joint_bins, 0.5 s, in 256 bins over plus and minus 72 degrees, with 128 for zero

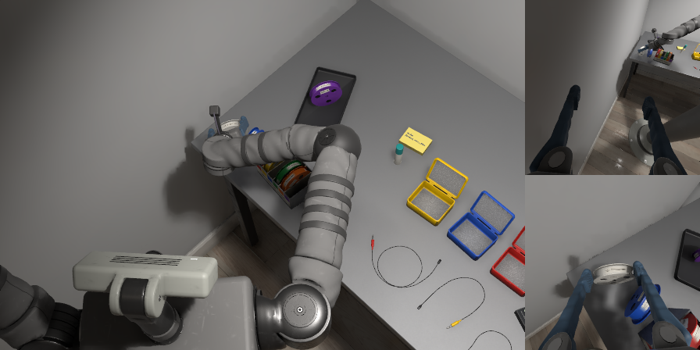R joints 94 21 -119 98 -164 73 68, 677 -75 80, 73 -1 -68, 17 -97 20, 82. L joints 155 24 72 125 3 136 132, 165 507 361, 76 -39 -52, -51 -86 -10, 124. Camera -296 -277 1594, 47 7 -88, -6 -99 -11

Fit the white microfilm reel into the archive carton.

128 128 128 128 128 128 128 154 128 128 128 128 128 128 128 255
